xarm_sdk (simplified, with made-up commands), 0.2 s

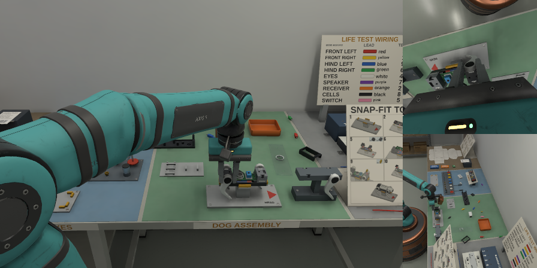R 465 -127 98, 1 1 -100, -28 96 0, 27. Camera -208 -238 616, 84 24 -48, 27 -96 0
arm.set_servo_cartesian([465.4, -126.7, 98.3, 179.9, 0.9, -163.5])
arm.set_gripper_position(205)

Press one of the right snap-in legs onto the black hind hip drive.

arm.set_servo_cartesian([464.9, -126.8, 91.6, 179.9, 0.9, -163.5])
arm.set_gripper_position(130)
